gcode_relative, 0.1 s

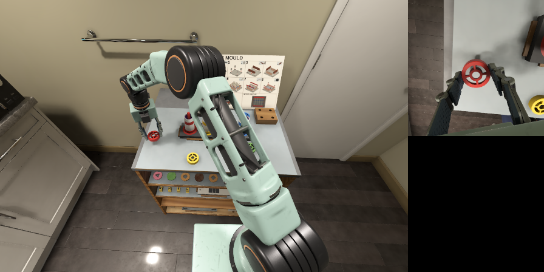R 506 391 78, 1 0 -100, 35 -94 0, 55. Base. Camera -3 137 685, 64 1 -77, 2 -100 0

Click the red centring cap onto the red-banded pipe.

G91 G1 X6.3 Y-14.2 Z15.8 A0.0 B0.1 C-0.3 S44.8
